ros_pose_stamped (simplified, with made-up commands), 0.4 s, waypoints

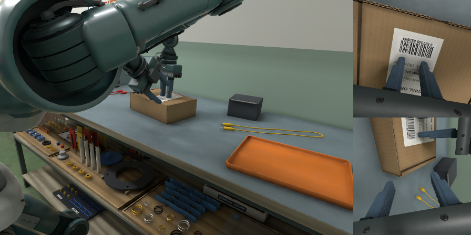R 435 -55 126, 76 -5 -65, 65 7 75, 61. L 542 23 85, -7 1 -100, 10 99 0, 25. Base. Camera -111 -560 307, 73 59 -34, 64 -77 4
right_pose: {position: {x: 0.4347, y: -0.0549, z: 0.1259}, orientation: {x: 0.626, y: 0.659, z: 0.267, w: 0.320}}
right_gripper: {position: 0.0607}
left_pose: {position: {x: 0.5422, y: 0.0231, z: 0.0849}, orientation: {x: -0.051, y: -0.998, z: -0.002, w: 0.033}}
left_gripper: {position: 0.0254}
base: {forward: 0.0000, left: 0.0000, turn_left: 0.000}

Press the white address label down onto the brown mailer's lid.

right_pose: {position: {x: 0.4456, y: -0.1656, z: 0.1463}, orientation: {x: 0.610, y: 0.752, z: 0.142, w: 0.205}}
right_gripper: {position: 0.1097}
left_pose: {position: {x: 0.5383, y: 0.0236, z: 0.0859}, orientation: {x: -0.051, y: -0.998, z: -0.002, w: 0.035}}
